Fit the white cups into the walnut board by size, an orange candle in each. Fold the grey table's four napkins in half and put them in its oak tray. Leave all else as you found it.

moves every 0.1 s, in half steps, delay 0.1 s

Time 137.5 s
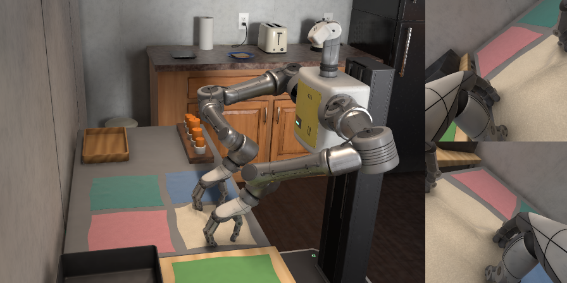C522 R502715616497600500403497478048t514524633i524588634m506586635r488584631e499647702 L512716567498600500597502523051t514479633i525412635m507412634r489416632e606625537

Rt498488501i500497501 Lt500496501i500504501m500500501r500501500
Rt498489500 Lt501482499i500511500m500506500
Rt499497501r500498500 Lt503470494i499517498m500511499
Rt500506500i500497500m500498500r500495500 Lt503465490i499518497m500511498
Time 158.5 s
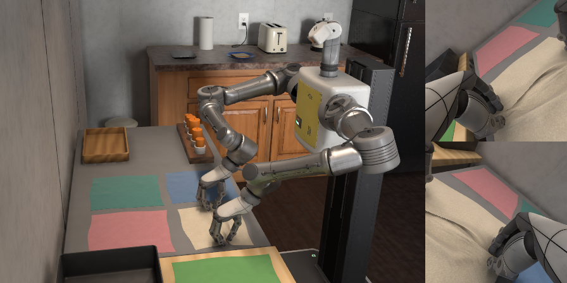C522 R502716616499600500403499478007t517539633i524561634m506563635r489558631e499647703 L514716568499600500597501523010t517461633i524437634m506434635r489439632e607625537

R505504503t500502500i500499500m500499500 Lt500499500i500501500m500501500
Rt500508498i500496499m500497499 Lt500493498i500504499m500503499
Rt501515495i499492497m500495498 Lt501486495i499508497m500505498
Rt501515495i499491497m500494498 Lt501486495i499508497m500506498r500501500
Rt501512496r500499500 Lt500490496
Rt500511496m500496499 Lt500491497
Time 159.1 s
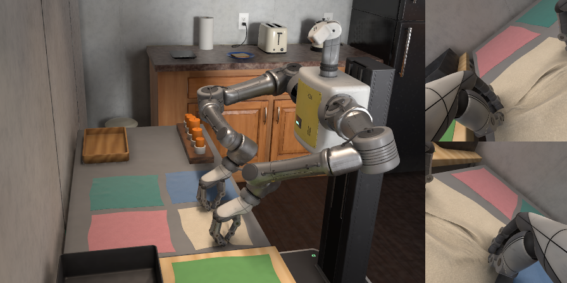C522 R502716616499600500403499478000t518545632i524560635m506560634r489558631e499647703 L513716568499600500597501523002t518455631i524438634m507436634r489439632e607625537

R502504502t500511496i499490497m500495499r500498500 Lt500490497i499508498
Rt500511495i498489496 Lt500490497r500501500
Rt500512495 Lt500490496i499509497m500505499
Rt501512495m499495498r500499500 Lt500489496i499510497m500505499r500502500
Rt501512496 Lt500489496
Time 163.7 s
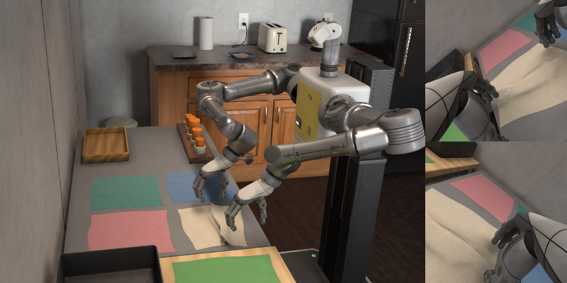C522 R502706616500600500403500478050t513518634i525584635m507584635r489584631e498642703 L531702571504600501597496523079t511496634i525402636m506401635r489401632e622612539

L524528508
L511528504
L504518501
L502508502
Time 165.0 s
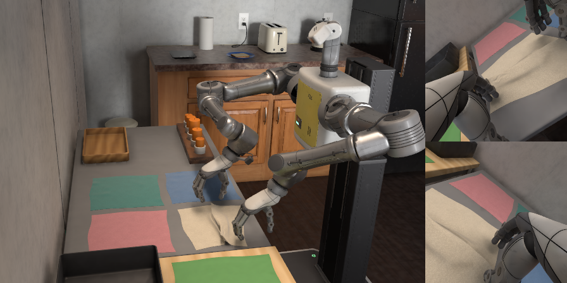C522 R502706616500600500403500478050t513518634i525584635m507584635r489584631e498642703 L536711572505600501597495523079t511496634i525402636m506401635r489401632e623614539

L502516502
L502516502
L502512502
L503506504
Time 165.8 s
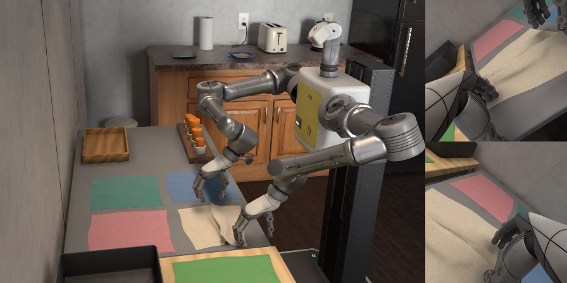C522 R502706616500600500403500478050t513518634i525584635m507584635r489584631e498642703 L536715572505600501597495523080t511496634i525402636m506400635r489401632e621616538

L511500506
L514500508502500498500
L516500507m501505500
L518502507
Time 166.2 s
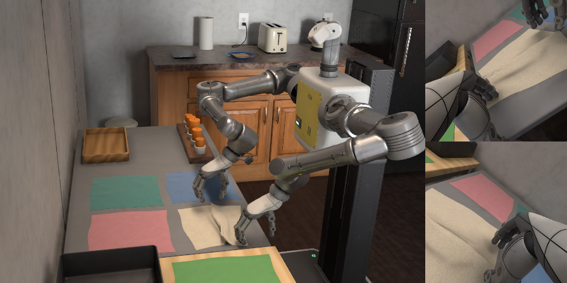C522 R502706616500600500403500478050t513518634i525584635m507584635r489584631e498642703 L538715573505600501597495523081t511497634i525402636m507398636r489401632e622615539

L520502508m500506500
L520500510
L520500508m499506500
L520500508m499506500
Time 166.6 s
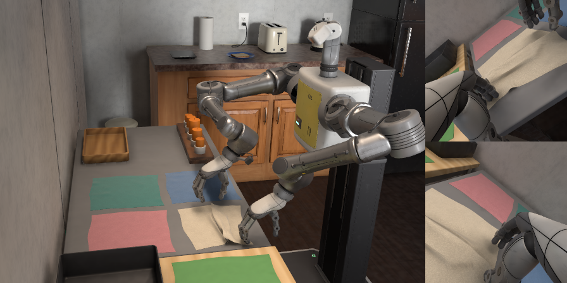C522 R502706616500600500403500478050t513518634i525584635m507584635r489584631e498642703 L541715574505600501597495523079t511497634i525402636m507401635r489401632e624614539

L520500508
L520500508m500504500
L518500509
L518500507
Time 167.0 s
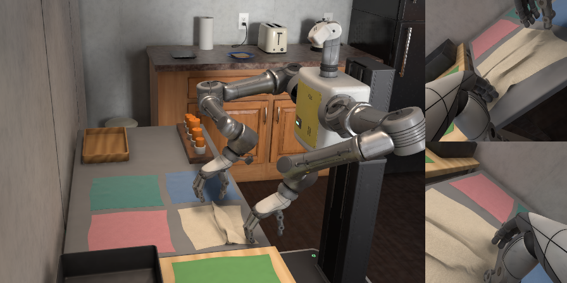C522 R502706616500600500403500478050t513518634i525584635m507584635r489584631e498642703 L545715575505600501597495523078t511497634i525402636m506403635r489401632e626613540

L520500507m500502500
L520500508
L520500508
L518500507m500501501
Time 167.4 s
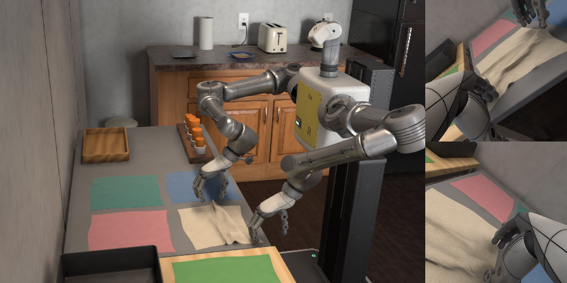C522 R502706616500600500403500478050t513518634i525584635m507584635r489584631e498642703 L548715576505600501597494523078t511497634i525402636m506403635r489401632e628611541

L518500507
L518500507
L516502507
L514502508
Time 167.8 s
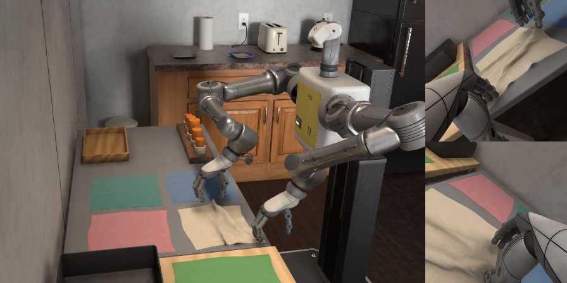C522 R502706616500600500403500478050t513518634i525584635m507584635r489584631e498642703 L551715577505600501597495523080t511497634i525402636m506399636r489401632e629609541

L511502506m501505500
L511502506m501506500
L509502504
Lm500507500
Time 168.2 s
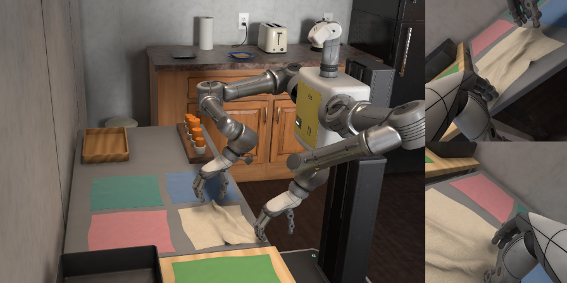C522 R502706616500600500403500478050t513518634i525584635m507584635r489584631e498642703 L553715577505600501597495523080t511497634i525402636m507399635r489401632e630609542

L505502503
hold
Lm500506500
hold
Lm500506500
hold
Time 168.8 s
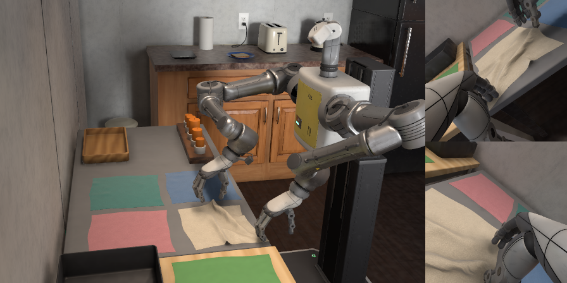C522 R502706616500600500403500478050t513518634i525584635m507584635r489584631e498642703 L553715578505600501597495523079t511497634i525402636m507401635r489401632e631609542

R502496502t500499500i500501500m500501500r500501500 L503500504i500501500m499503500r500501500
R502490502t499495500i500505500m500505500r500505500 L502494502t500499500i499500500m500502500r500503500
R502484502t499492500i500508500m500508500r500508500 L502488502t500492500i500504500m500503500r500505500
R501480504t498490500i500510500m500510500r500510500 L500480502t500498500i500502500m500501500r500501500
R503482504t498489500i500510500m500511500r500510500 L501474504t500496500i500503500m500502500r500502500
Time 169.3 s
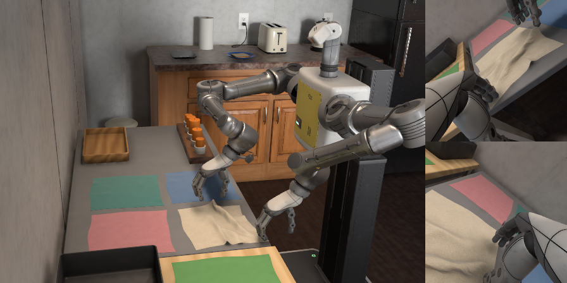C522 R502705616500600500403500478058t513514634i525588635m507588635r488589631e498641703 L554714577506600502597494523075t511495634i524403636m507403635r489404632e631608542

R509488504i500507500r500507500 L501470504t500502500i500499500m500500501r500498500
R517494505t499496499 L500470502m500499500
R530498507500500498500 L500476502i500499500m500499500
R540498509 L500482502
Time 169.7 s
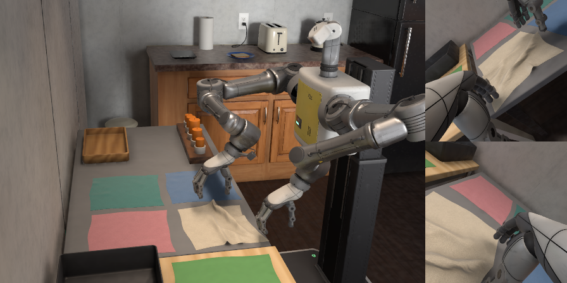C522 R504702616500600500403500478079t511504634i525598636m507599635r488599631e498640703 L554708578506600501597494523073t511493634i525404636m507404635r489403632e634605544

R552498508502500498500 L498490500
R559498509502500498500e510494480 L492496500
R563498511e510480478 L486500499
R561498511501500496500e514482475 L477498496498500502500
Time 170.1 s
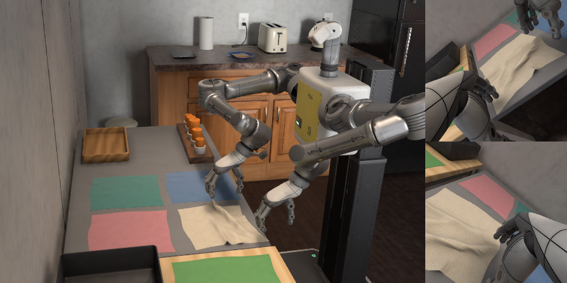C522 R514702618501600500403501478079t511503634i525598636m507599635r488599631e499640700 L553706577506600502597494523074t511494634i525404636m507404635r489403632e634604544

R561500511e514488475 L469498496
R559498511501500496500e515474473 L462498493
R555500510 L458498492
R549496509 L456496492498500502500
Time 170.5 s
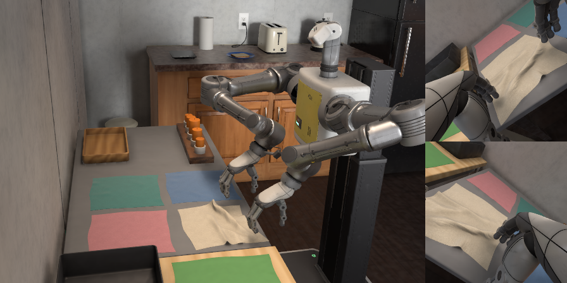C522 R528703620504600501403504478079t511503634i525598636m507599635r488599631e502635695 L545706576505600501597495523074t511494634i525404636m507404635r489403632e631607542

R536498507502500498500e511492482 L454498492
R523498506e510486486 L453498490499500504500
R511502504e506484491 L451498491
R505506503e505488493 L454498492
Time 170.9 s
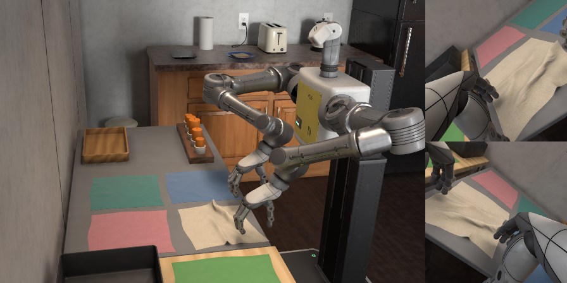C522 R534703621505600502403505478079t511503634i525598636m507599635r488599631e504632692 L535706573504600501597496523074t511494634i525404636m507404635r489403632e624612540

R502512502e505496493 L454496492
R502520502 L455498490498500502500e466518494
R502522502 L456498492499500504500
R500522502 L458496494
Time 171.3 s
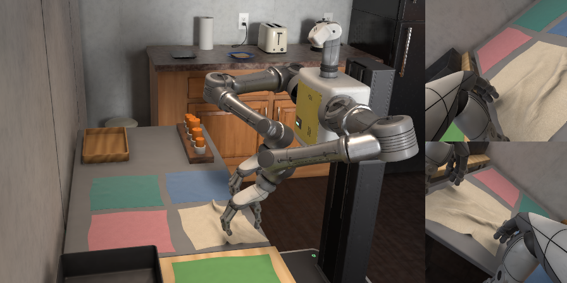C522 R535706621505600502403505478079t511503634i525598636m507599635r488599631e505631691 L526706571503600501597497523074t511494634i525404636m507404635r489403632e618617538

R501526504 L466500494
R500524502 L475498495
R502524502 L483498497
R502522502 L490496500498500502500
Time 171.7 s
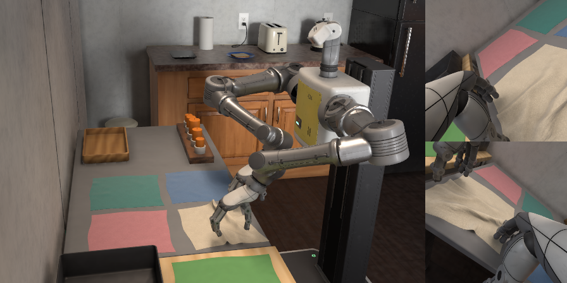C522 R534712621505600502403505478079t511503634i525598636m507599635r488599631e505634690 L518706569502600500597498523074t511494634i525404636m507404635r489403632e612619537

R501516504 L494498501
R501508504
R503502504
R505500503
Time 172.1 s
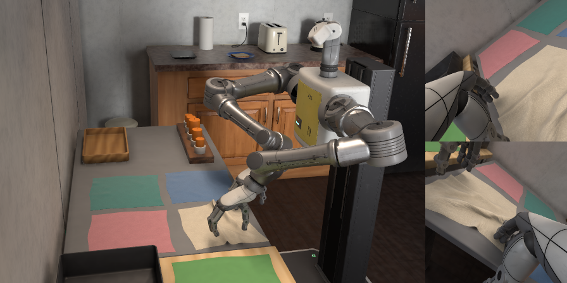C522 R534715621505600502403505478079t511503634i525598636m507599635r488599631e505636690 L516706569501600500597499523074t511494634i525404636m507404635r489403632e611620537

R507500505
R509500506
R512500508m499498500
R514500510m499497500
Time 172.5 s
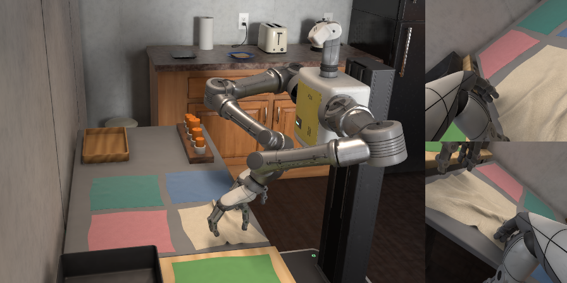C522 R536715622504600502403505478081t511503634i525598636m507601635r488599631e506636690 L517706569501600500597499523074t511494634i525404636m507404635r489403632e611620537

R516500509m499496500
R516500507
R514500508m500495500
R514500510
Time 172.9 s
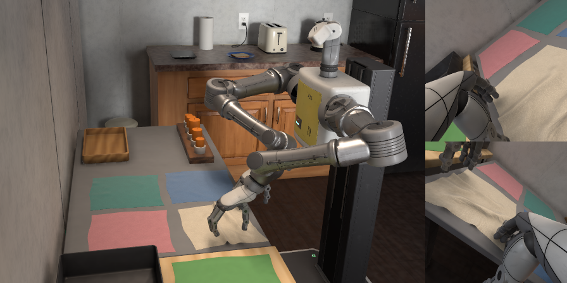C522 R538715623504600502403505478080t511503633i525598636m506601635r488599631e506636689 L517706569501600500597499523074t511494634i525404636m507404635r489403632e611620537

R512500510
R512498508m500496501
R509498504
R507500503
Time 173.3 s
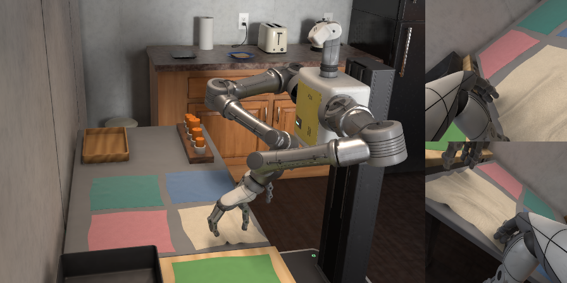C522 R540715624504600502403505478079t511503633i525598636m506598635r488599631e507636688 L517706569501600500597499523074t511494634i525404636m507404635r489403632e611620537

hold
R503500504
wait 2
R500494502e497508505 Lt500503500i500498500m500498500r500498500
R500488502m500497500
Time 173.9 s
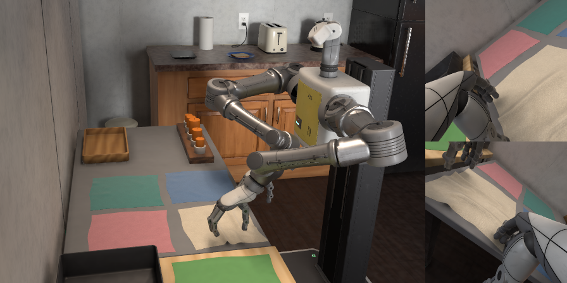C522 R541715624504600502403505478079t511503633i525598636m507598636r488599631e507636688 L517706569501600500597499523074t511494634i525404636m507404635r489403632e611620537

R498476502m500501499 L502500502
R494468501498500500500m500503499 L502502502
R481464497m500503500 L503504504
R466468494498498500500 L501506504500500502500
